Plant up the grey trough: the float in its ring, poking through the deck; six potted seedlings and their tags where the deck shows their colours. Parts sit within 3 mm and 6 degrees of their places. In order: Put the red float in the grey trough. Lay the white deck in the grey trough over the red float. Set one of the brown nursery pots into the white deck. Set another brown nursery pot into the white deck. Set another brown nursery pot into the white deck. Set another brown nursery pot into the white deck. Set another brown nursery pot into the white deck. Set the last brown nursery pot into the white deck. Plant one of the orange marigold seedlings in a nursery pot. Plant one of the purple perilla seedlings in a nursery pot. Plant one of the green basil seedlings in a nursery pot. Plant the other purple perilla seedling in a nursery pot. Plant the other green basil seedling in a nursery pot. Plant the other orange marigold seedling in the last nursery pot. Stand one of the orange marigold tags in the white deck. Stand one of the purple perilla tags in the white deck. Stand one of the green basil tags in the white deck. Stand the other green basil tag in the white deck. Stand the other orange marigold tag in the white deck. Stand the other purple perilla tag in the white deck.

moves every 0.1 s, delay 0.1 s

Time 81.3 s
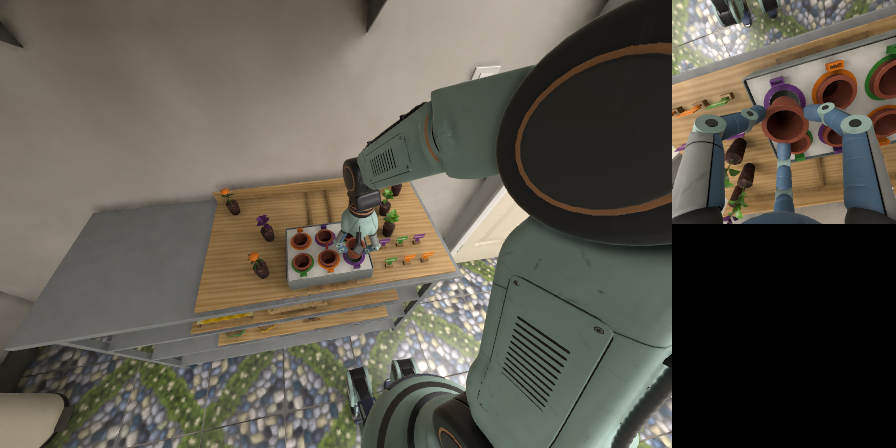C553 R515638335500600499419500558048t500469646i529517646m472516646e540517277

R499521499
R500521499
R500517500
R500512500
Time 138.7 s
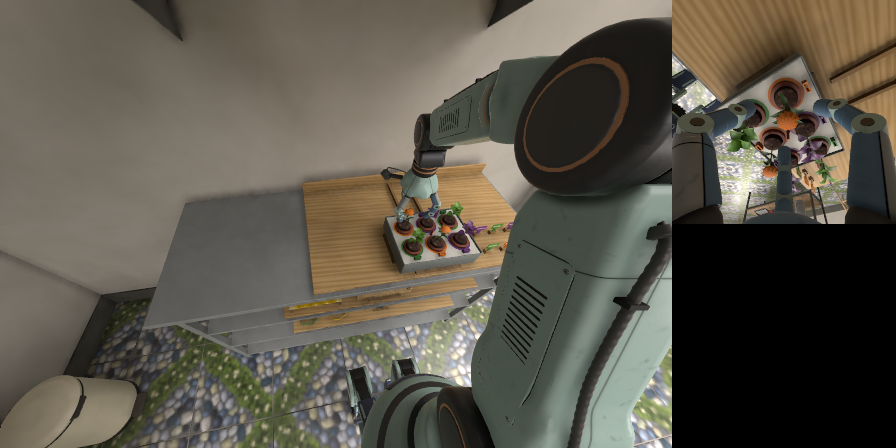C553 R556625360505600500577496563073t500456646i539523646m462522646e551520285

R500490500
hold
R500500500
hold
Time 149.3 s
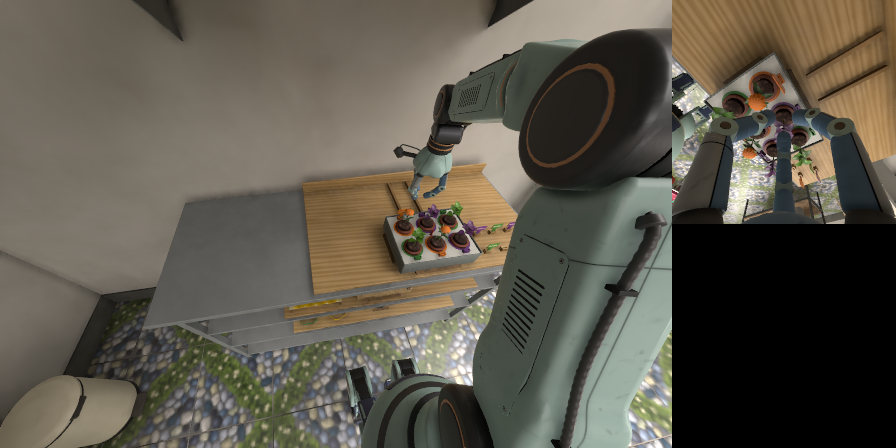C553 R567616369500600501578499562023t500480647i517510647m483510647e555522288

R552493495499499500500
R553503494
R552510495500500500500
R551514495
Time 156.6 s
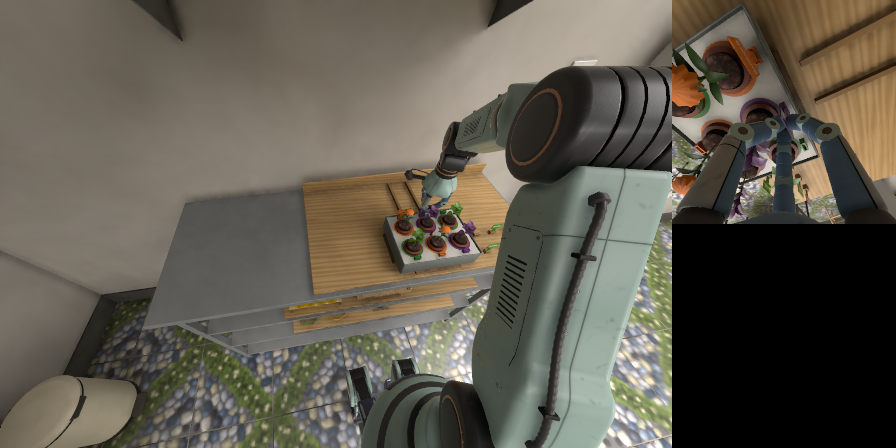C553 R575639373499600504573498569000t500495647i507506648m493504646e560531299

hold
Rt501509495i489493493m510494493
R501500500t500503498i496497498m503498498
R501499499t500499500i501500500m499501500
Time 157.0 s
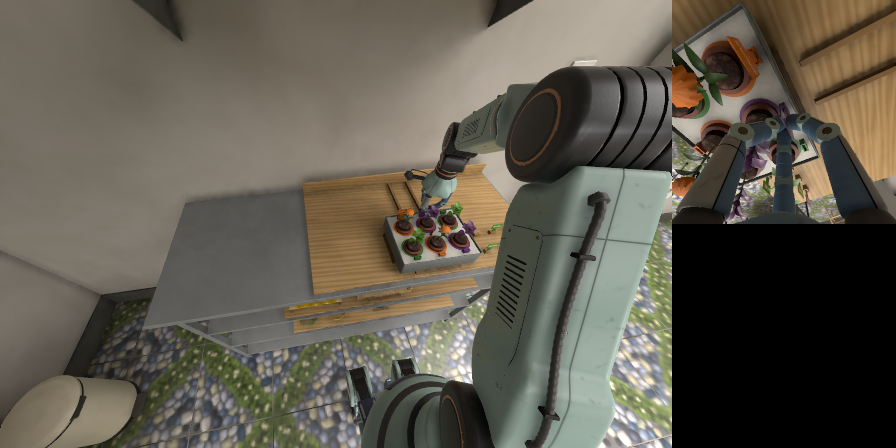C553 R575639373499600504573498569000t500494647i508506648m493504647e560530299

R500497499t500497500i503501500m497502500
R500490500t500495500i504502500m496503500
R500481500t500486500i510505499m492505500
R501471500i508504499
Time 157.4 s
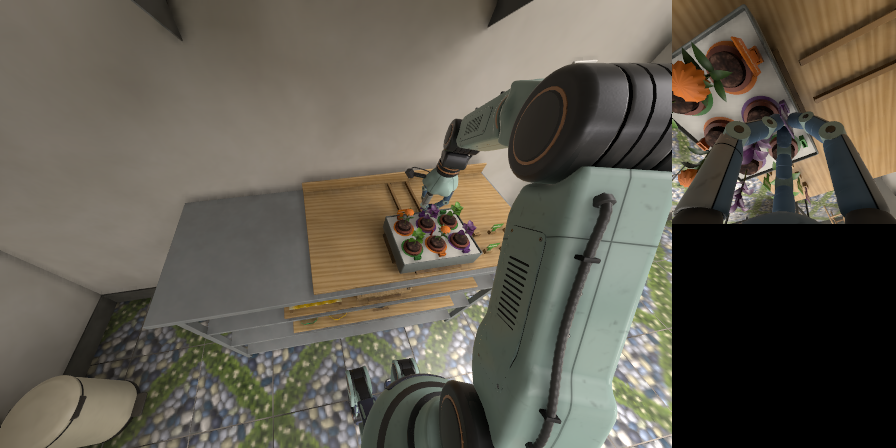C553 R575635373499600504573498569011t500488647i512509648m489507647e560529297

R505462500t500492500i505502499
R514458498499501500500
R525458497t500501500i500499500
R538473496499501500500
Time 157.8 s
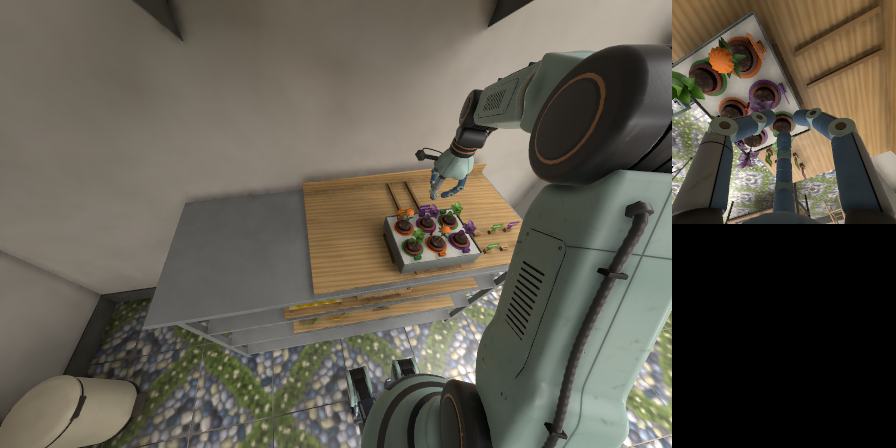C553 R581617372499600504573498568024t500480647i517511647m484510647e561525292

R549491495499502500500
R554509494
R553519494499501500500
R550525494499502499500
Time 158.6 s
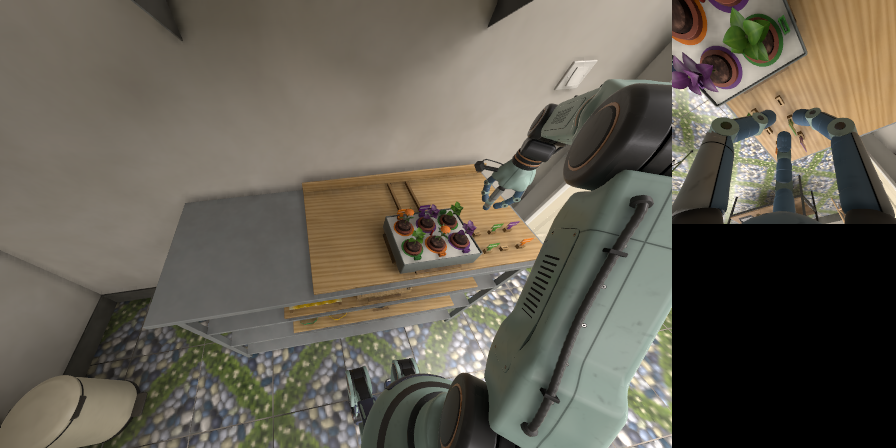C553 R624631367499600501576500565023t500481647i517510647m484510647e581536299

R539527495
R531527496500501499500
R522526497
R512523498
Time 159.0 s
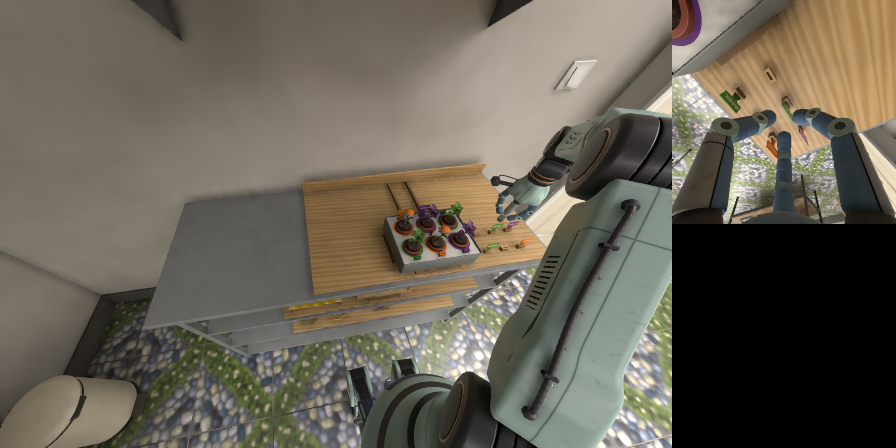C553 R638642365499600500577501563023t500481647i517510647m484510647e590545303

R506519500
R502510500
R500503500
hold
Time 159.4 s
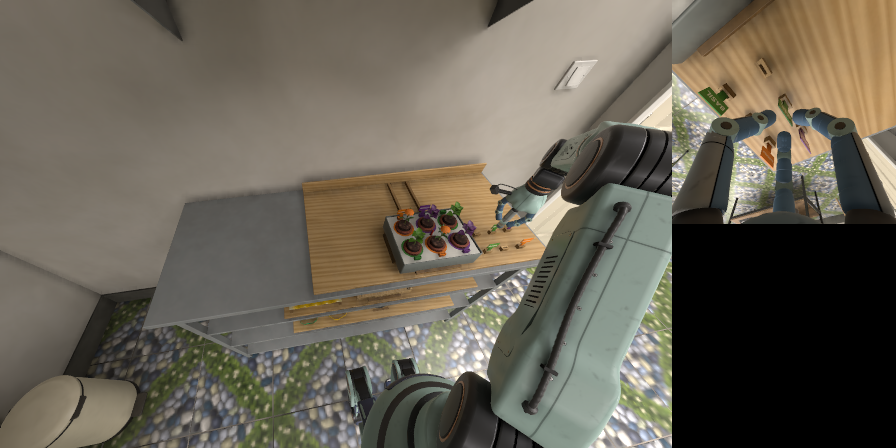C553 R640648365500600500577500563023t500481647i517510647m484510647e592547304

hold
R500508500t500505500i495497500m505497500
R499515500
R499514500t500505500i495497500m505497500
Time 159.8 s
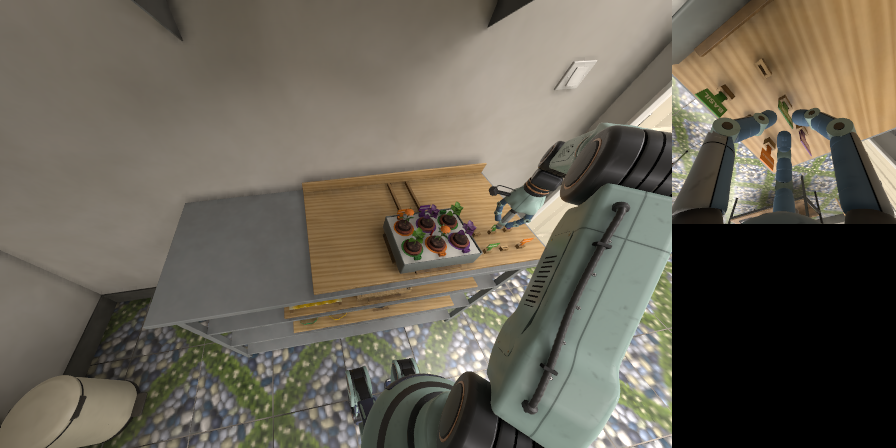C553 R639651365500600500577500563016t500484647i514508647m486508647e592549305

R500508500t500505500i495497500m505497500
R500504500t500505500i495497500m505497500
Rt500505500i495497500m505497500
Rt500506499i494497499m505497499
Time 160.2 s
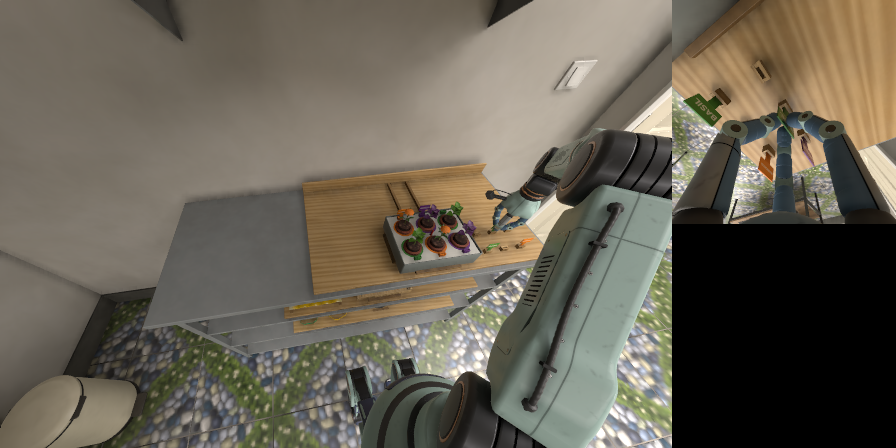C553 R639653365500600500577500563005t500490647i510506648m491505647e593550305

Rt500506499i499499499m501499499
Rt500503498i495497497m505497497
Rt500506496i489493493m510495494
Rt500509494i484490490m515492491
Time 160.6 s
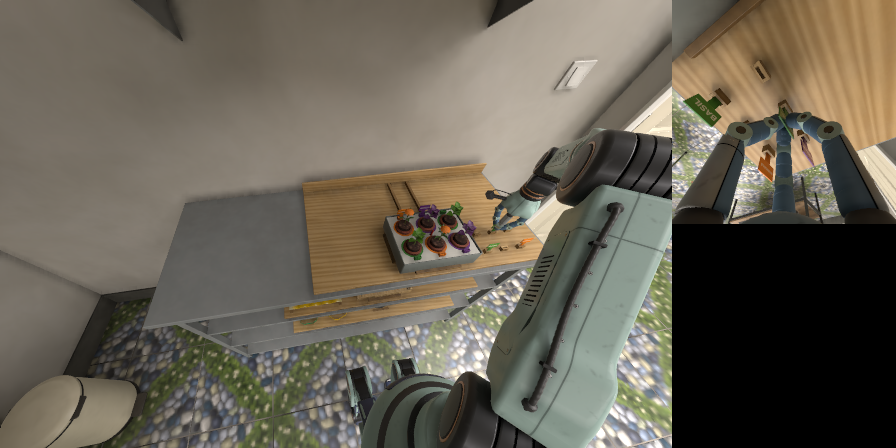C553 R639653365500600500577500563001t500492646i509505647m493504647e592550305

hold
hold
hold
R500497500
R500494500
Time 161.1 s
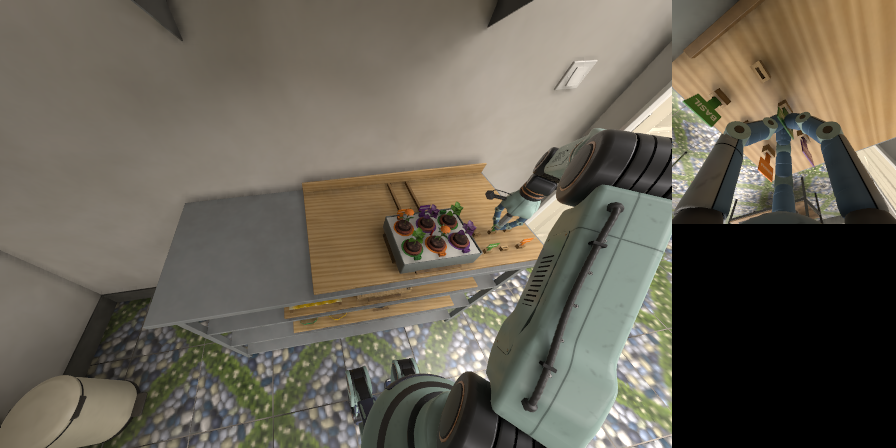C553 R639653365500600500577500563000t500493646i508504647m494503646e592549305

R500490500
R500488500
R500487500
R500489500
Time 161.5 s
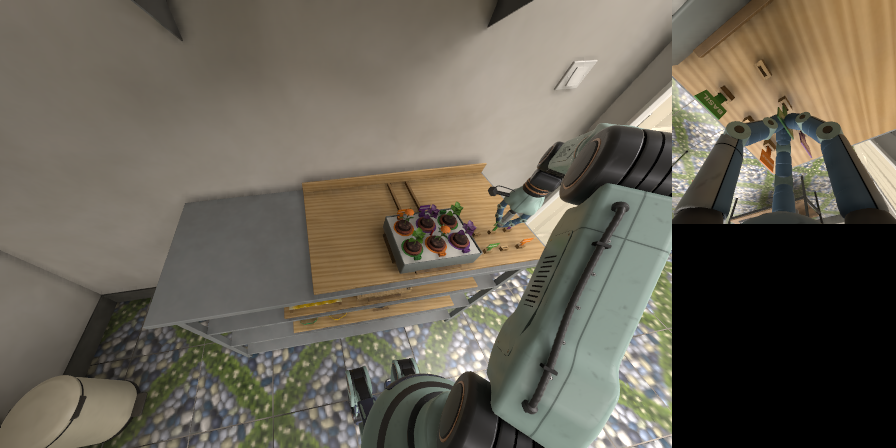C553 R639648365500600500577500563000t500493646i508504647m494503646e592547304

hold
R500499500
hold
hold
R498491500
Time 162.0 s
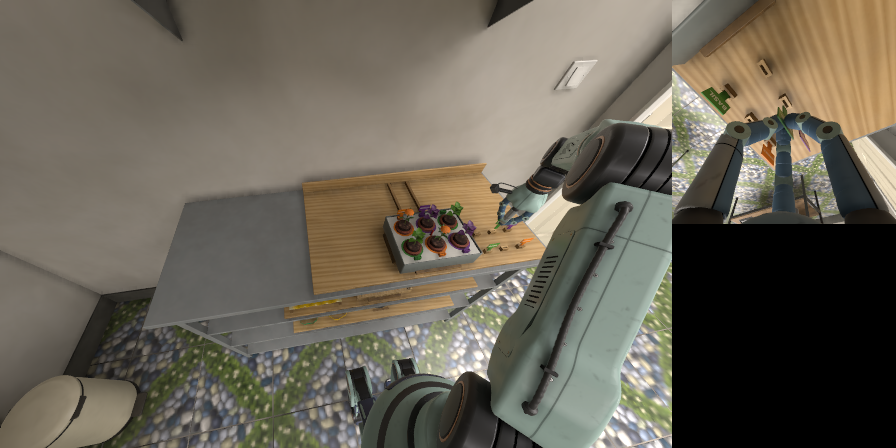C553 R639646365500600500577500563000t500493646i508504647m494503646e591547304

R495481501
R486474504500499500500
R477472506
R468472508
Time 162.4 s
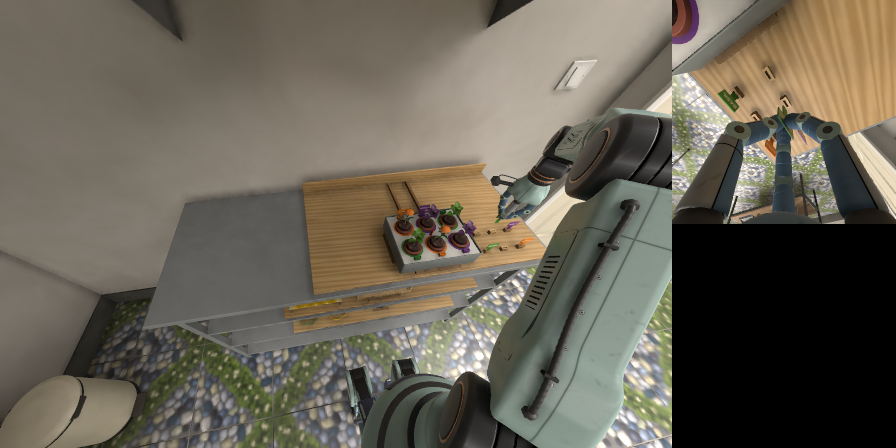C553 R633636367500600500577500564000t500493646i508504647m494503646e587541301

R460473510
R456473512
R454474512500499501500
R454479512501499501500
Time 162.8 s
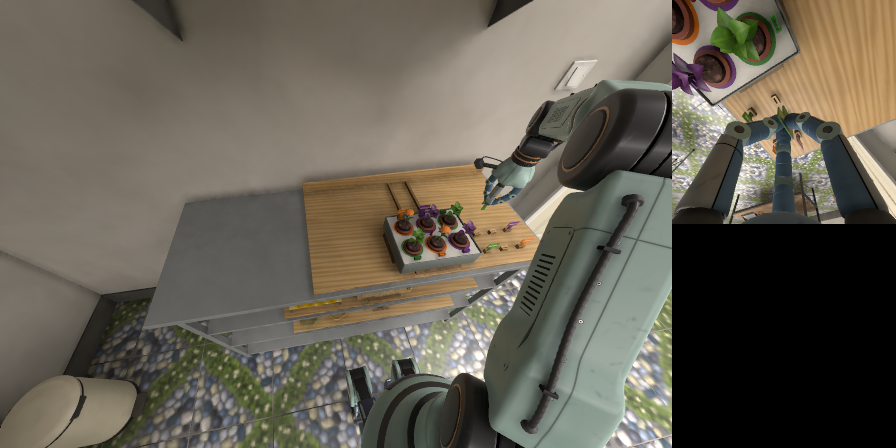C553 R615624371500600501577500564000t500493646i508504647m494503646e576534299

R454486511
R459500510500499501500
R468515508
R479524505
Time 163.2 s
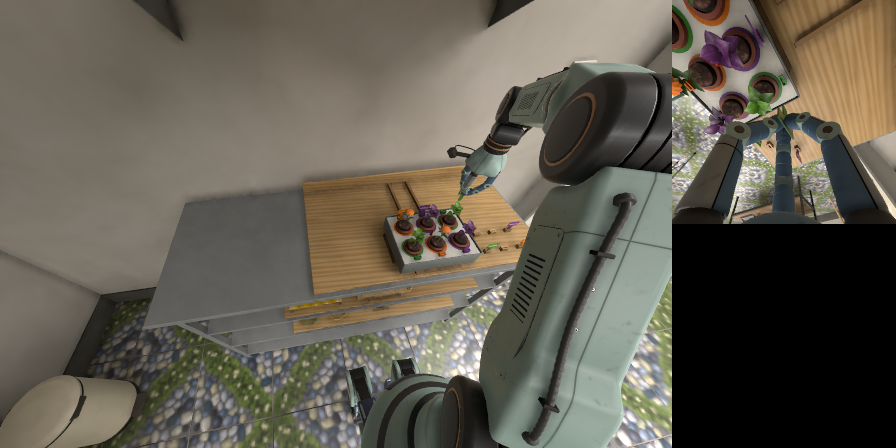C553 R597624376500600501576500565000t500493646i508504647m494503646e569532299

R489525503m514494491
R496522501501500500500
R499517500
R500509500
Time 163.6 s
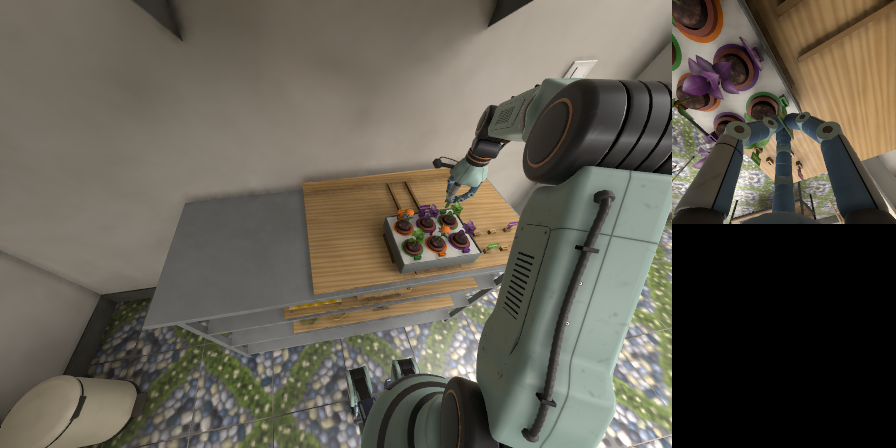C553 R594634376499600502576499565000t500493646i508504647m494503646e568534302

R500503500
hold
hold
R500502500
R500504500501500501500
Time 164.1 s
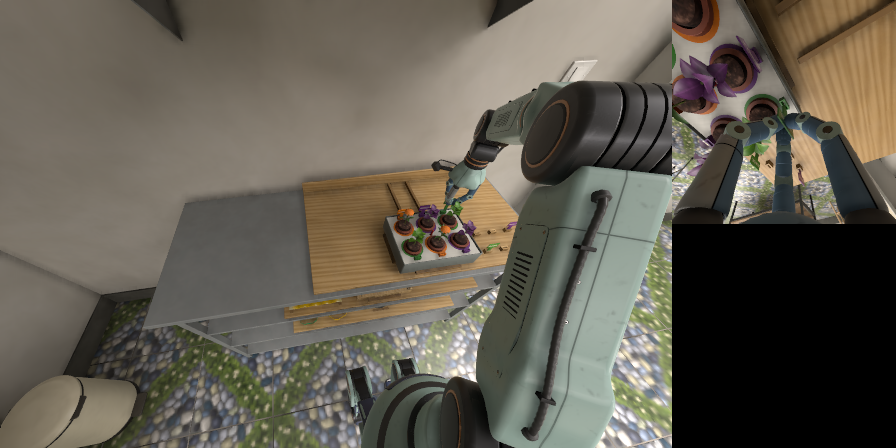C553 R594635376499600502576499565000t500493646i508504647m494503646e568535302

R500505500
R500506500
R499507500
R499507500
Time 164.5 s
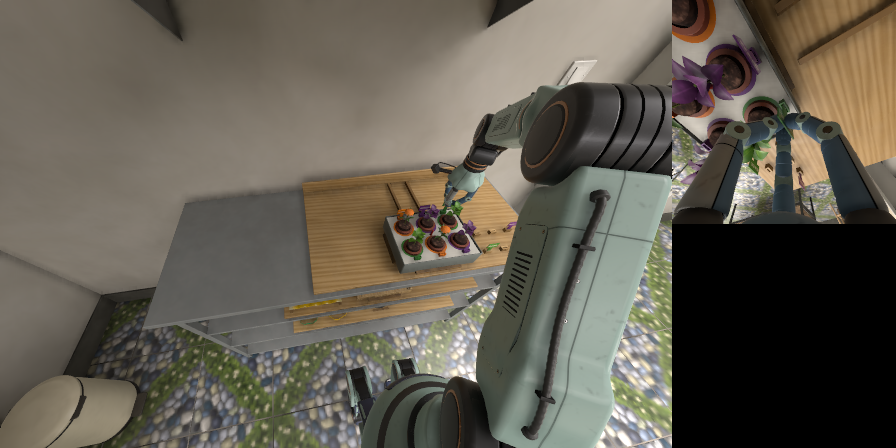C553 R594637376499600503576499565000t500493646i508504647m494503646e568535303

R500506500
R500505500
hold
hold
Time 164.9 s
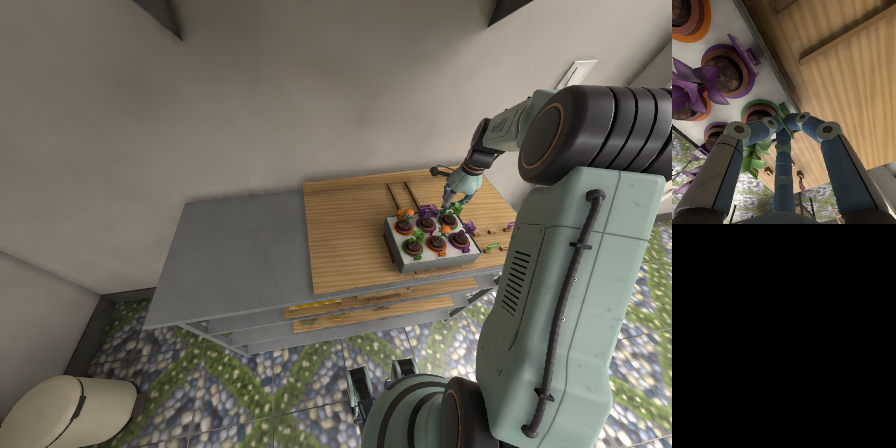C553 R594639376498600503576499565000t500493646i508504647m494503646e569536303

hold
R501499499t500504498i493495496m507497496
Rt500501500i499500500m501500500
R500498500t500498500i502501500m498501500
R500497500t500496500i503502500m497502500
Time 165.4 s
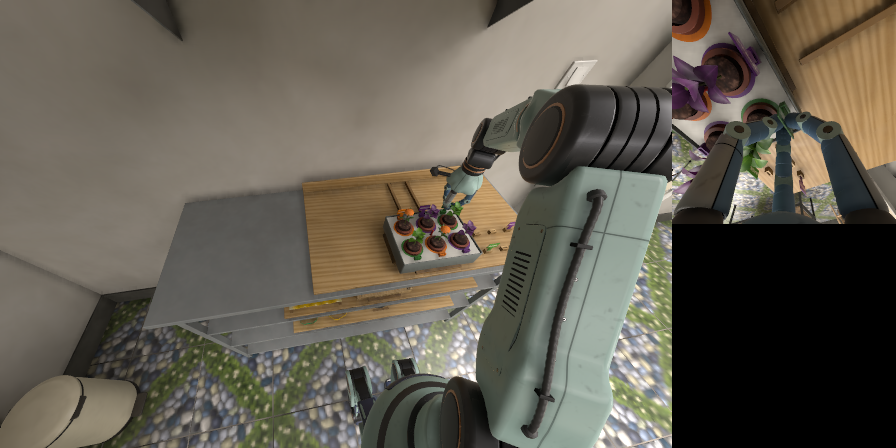C553 R594639376498600503576499565002t500492646i510505648m493504647e569536303

R500490500t500490500i508505499m491505500
R500482500t500490500i509505499m491506500
R500474500500499500500i506503499
R501468499500497500500i502501500
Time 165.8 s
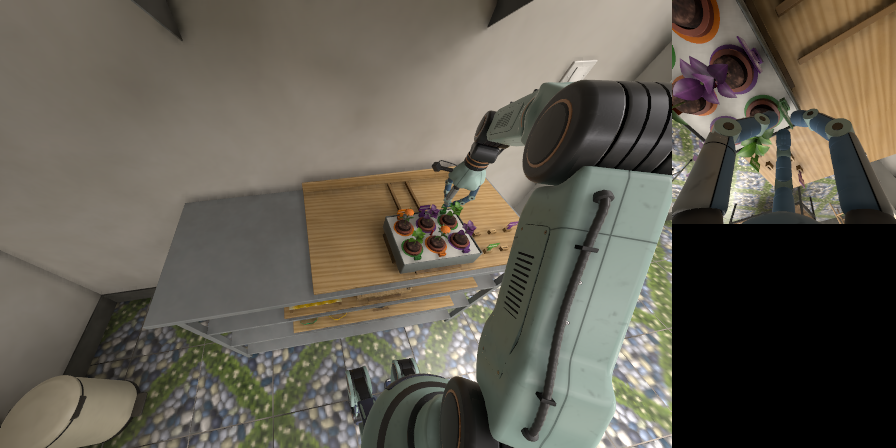C553 R594631376499600503575499566021t500481646i517510646m485509646e568533301

R506467494500492500500
R513471489500487499500
R518486484500484499500
R521502481499483499500
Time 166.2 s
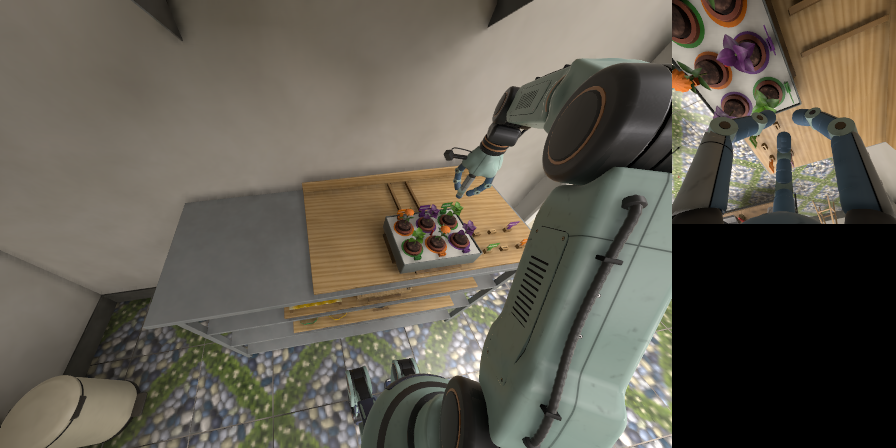C553 R599620372499600503563498578023t500481646i517510647m483510646e568528295

R522510481499482499500
R522514481500482499500
R521515481500482500500
R521515482499482499500
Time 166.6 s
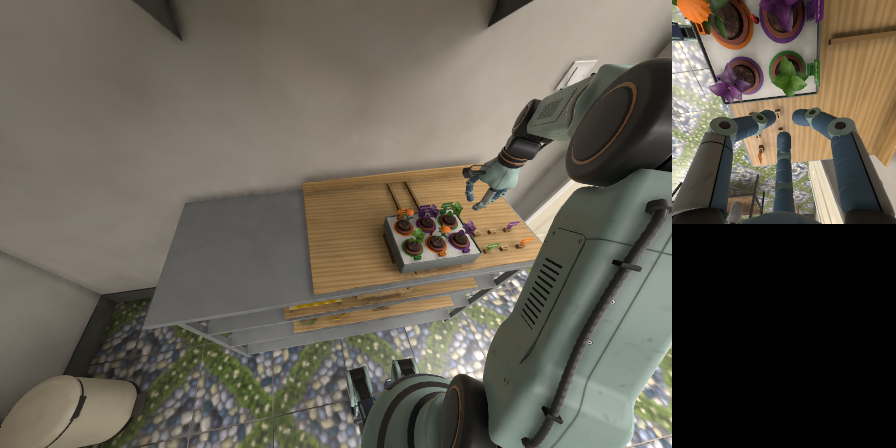C553 R609626363499600502539498592023t500481646i517510647m483510646e572527293

R521516482499482499500
R521516481499482499500
R521516481500483499500
R521516481500483499500
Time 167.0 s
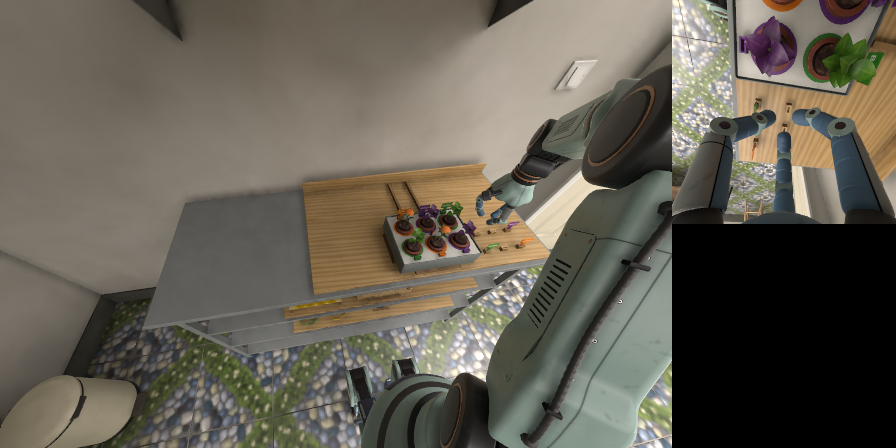C553 R618633355499600501513499599023t500481646i517510647m483510646e576528292

R520516482500484499500
R518517483499485499500
R515518487499488499500
R511520491500491500500
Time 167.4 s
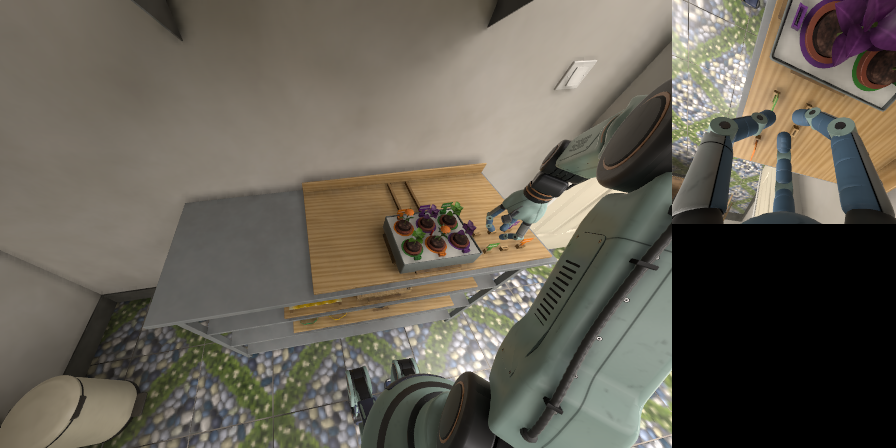C553 R626640348500600500490500600023t500481646i517510647m483510646e580530292

R506521494500494500500
R502517498500497499500
R500509500
R499503500
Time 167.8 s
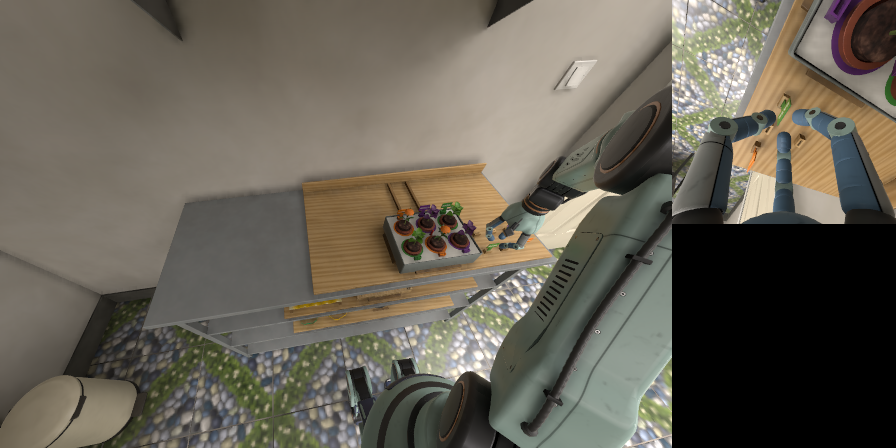C553 R627647347500600500484500599023t500481646i517510647m483510646e583532294

hold
hold
R499508501500499500500t500504500i496498500m504498500
R499515502
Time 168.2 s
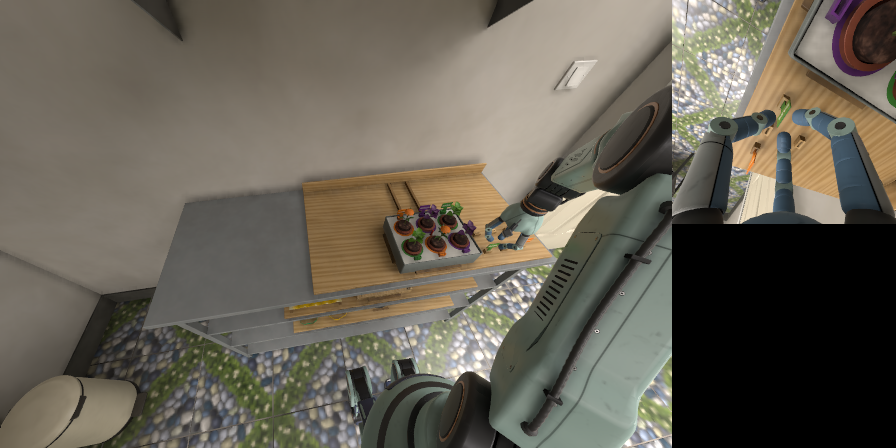C553 R627649347500600500484500599022t500481646i517509647m484509646e583533295

R500514502499499501500t500504500i495498500m504498500
R500508501t500504500i495498500m504498500
R500504500500500500500t500504500i495497500m504498500
Rt500504500i495497500m504497500
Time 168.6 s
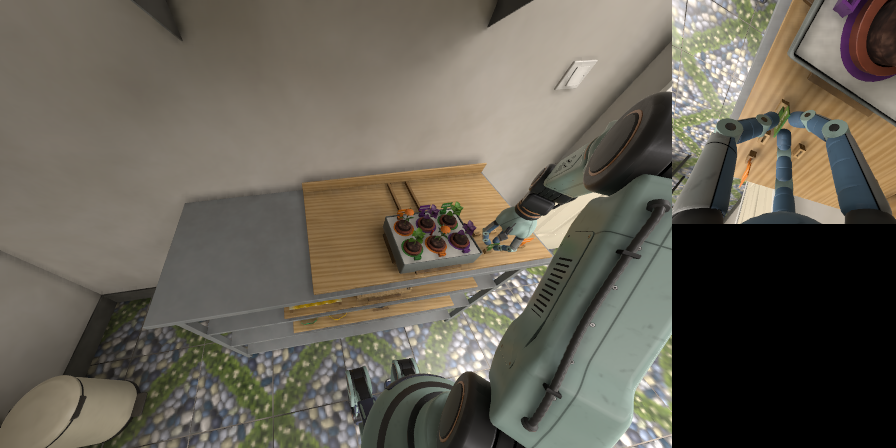C553 R627653347499600500483500599011t500487646i511507647m488507647e584535297

Rt500504500i495497500m504497500
Rt500504500i495497500m504497500
Rt500499500i495497500m505497500
Rt500499500i500499499m505497500
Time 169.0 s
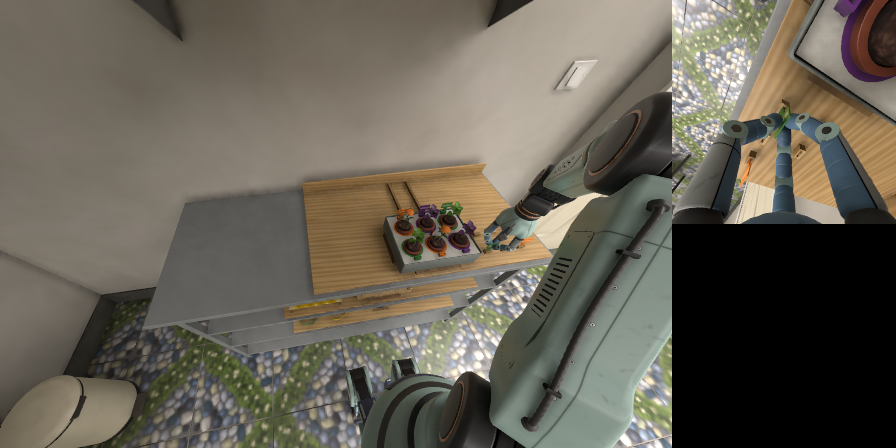C553 R627653347500600500483500599003t500489647i507505648m492505647e584535297

Rt500505498i495496496m505497497
Rt500510496i489494493m510495493
Rt500513494i485491490m513493490
R500499500
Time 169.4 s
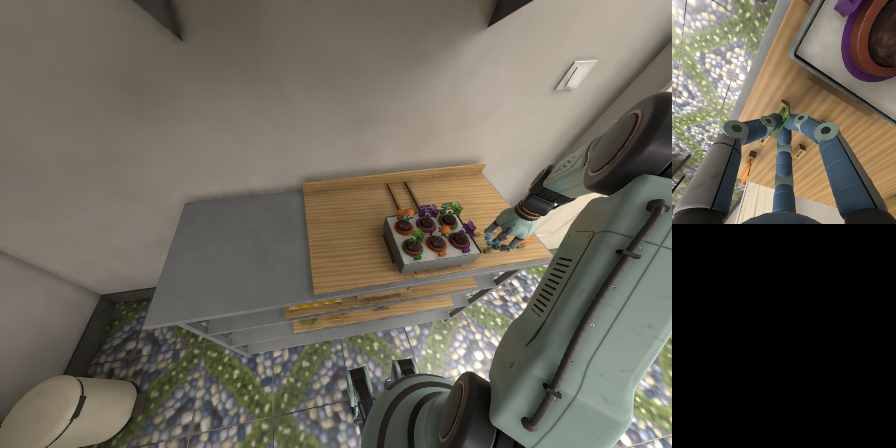C553 R627653347500600500483500599000t500490646i506504647m494504646e584535297

R500497500m513492491
R500494500
R500490500
R500488500
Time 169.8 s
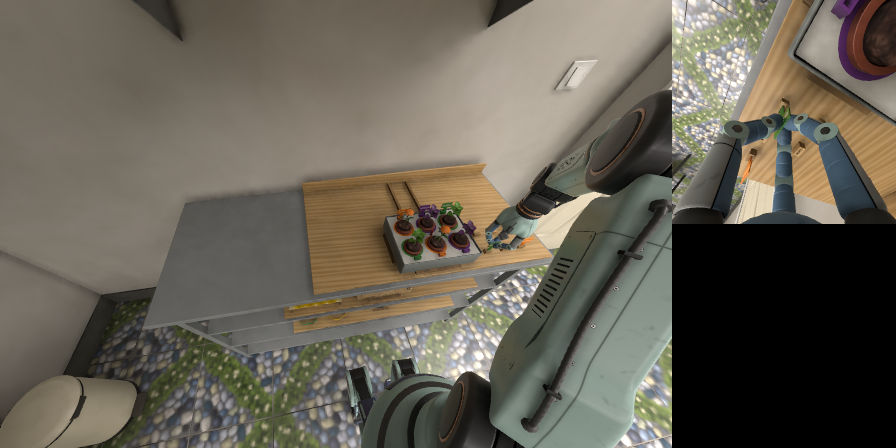C553 R627650347500600500483500599000t500491646i506504646m494504646e584534296

R500488500
R500490500
R500494500
hold
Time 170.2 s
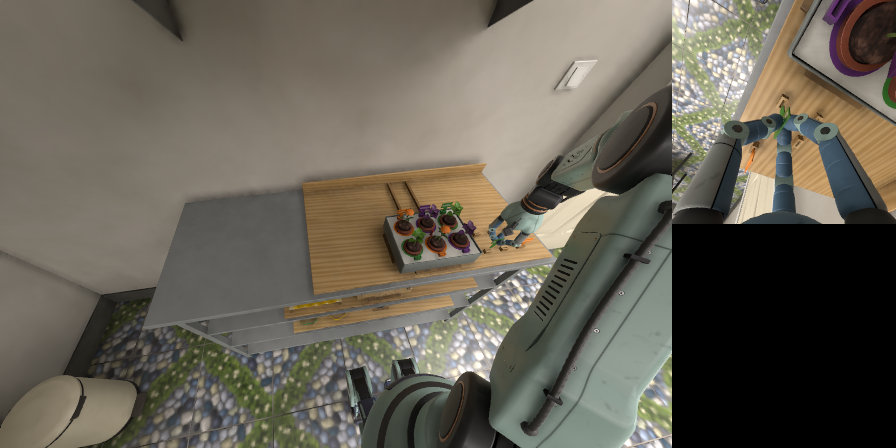C553 R627646347500600500483500599000t500491646i506504646m494504646e583532294

hold
R499490500
R497479500
R492471498
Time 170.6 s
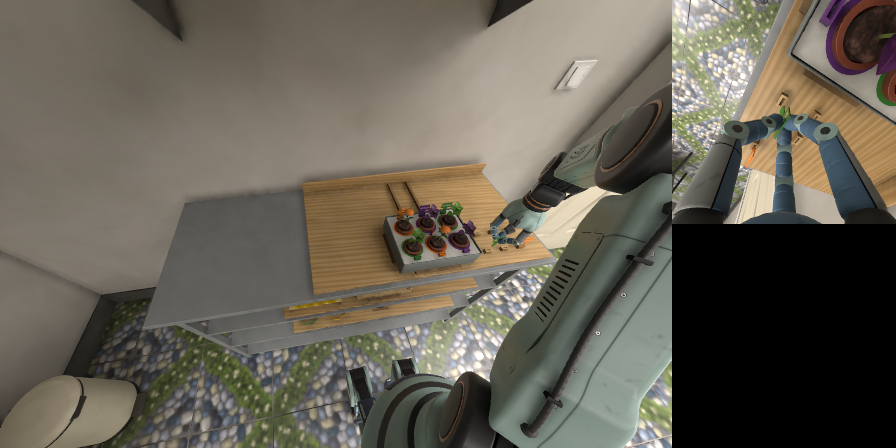C553 R626642347500600500483500599000t500491646i506504646m494504646e581530292

R486466497
R475463495
R465464493
R458470491
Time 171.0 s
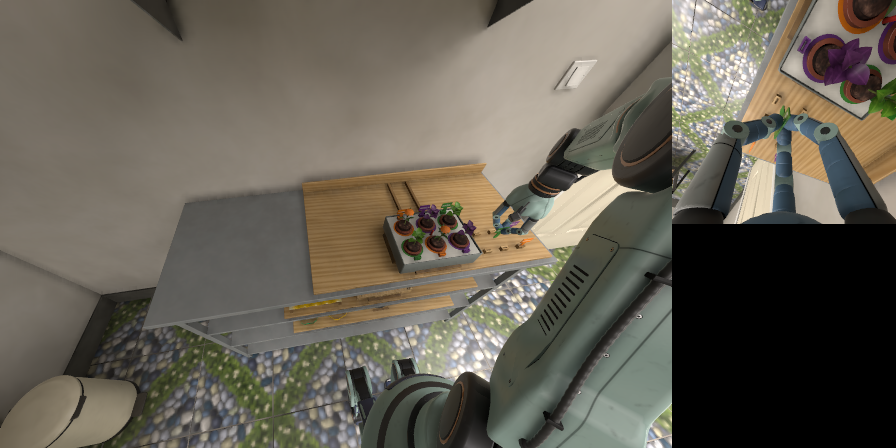C553 R616626345500600500483500599000t500491646i506504646m494504646e572522284

R453477489
R451483489499500501500
R449487489
R448491488
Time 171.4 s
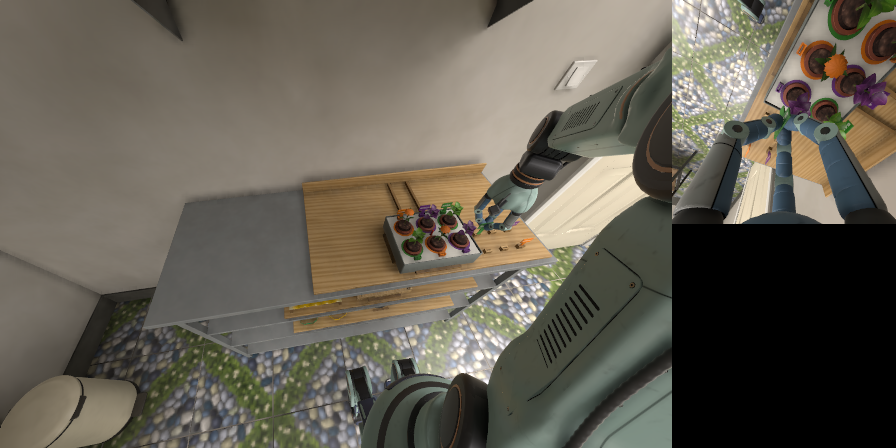C553 R595618340500600500483500599000t500491646i506504646m494504646e560514273

R448496488
R447502489499501502500
R450509490
R458518491
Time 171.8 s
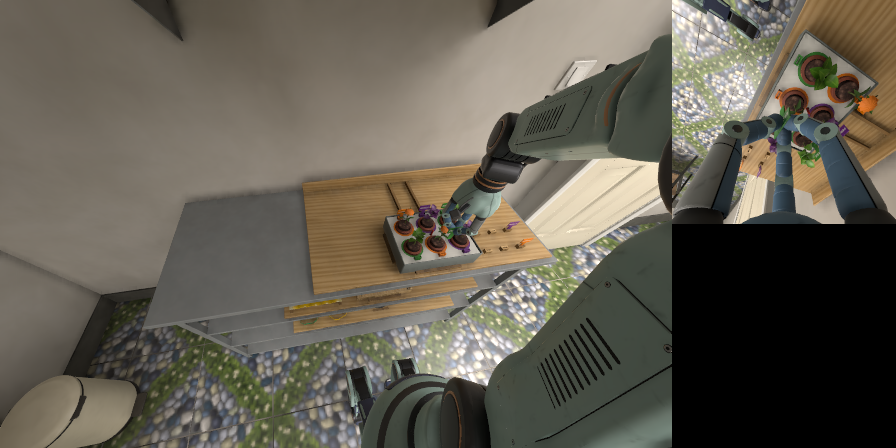C553 R573619335500600499484501599000t500491646i506504646m494504646e553511265

R467525492
R479528495
R488527497
R494522499
